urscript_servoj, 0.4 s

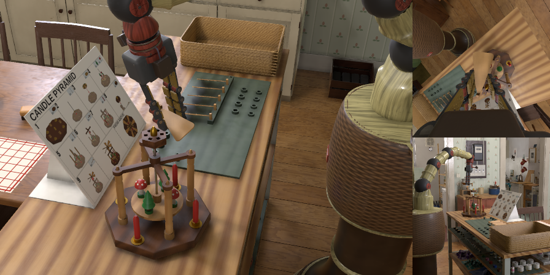R joints -40 41 11 46 -3 95 -106, 575 449 344, -16 -20 -97, 54 80 -26, 30. Torso joints 310. Base. Camera 307 1301 907, 17 -80 -57, -97 -22 2
servoj([-0.7061, 0.7238, 0.1971, 0.8044, -0.0474, 1.6660, -1.8415])
rq_move(196)
set_torso([0.310])
set_base([0.000, 0.000, 0.0000])

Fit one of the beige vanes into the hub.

servoj([-0.7361, 0.7826, 0.1898, 0.7627, -0.0523, 1.6507, -1.8867])
rq_move(254)
set_base([0.000, 0.000, -0.0001])
